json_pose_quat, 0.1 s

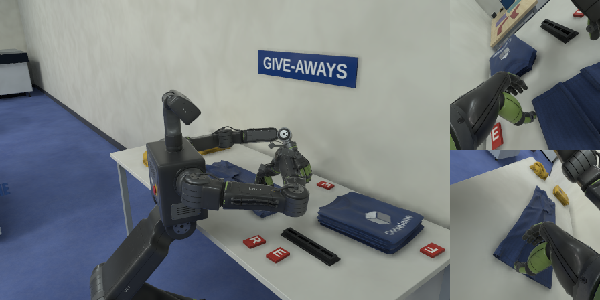R 408 22 107, 3 1 -100, -26 97 1, 55, tips 15 12 124, 21 81 125, 4 82 125, -13 82 122, -27 84 109. L 602 81 103, -1 -1 -100, -26 96 -1, 55, tips 15 -12 124, 21 -82 126, 4 -82 126, -13 -83 122, -28 -84 110. Base. Camera -230 -1288 828, 31 89 -34, 94 -34 -3
{"right": {"position": [0.408, 0.022, 0.107], "rotation": [0.014, -0.132, 0.991, 0.005], "gripper": 0.055, "thumb": [0.015, 0.012, 0.124], "index": [0.021, 0.081, 0.125], "middle": [0.004, 0.082, 0.125], "ring": [-0.013, 0.082, 0.122], "little": [-0.027, 0.084, 0.109]}, "left": {"position": [0.602, 0.081, 0.103], "rotation": [0.004, 0.133, -0.991, 0.004], "gripper": 0.055, "thumb": [0.015, -0.012, 0.124], "index": [0.021, -0.082, 0.126], "middle": [0.004, -0.082, 0.126], "ring": [-0.013, -0.083, 0.122], "little": [-0.028, -0.084, 0.110]}, "base": [0.000, 0.000, 0.000]}

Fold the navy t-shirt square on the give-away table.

{"right": {"position": [0.405, 0.022, 0.108], "rotation": [0.005, -0.130, 0.991, 0.004]}, "left": {"gripper": 0.054, "little": [-0.028, -0.083, 0.110]}}
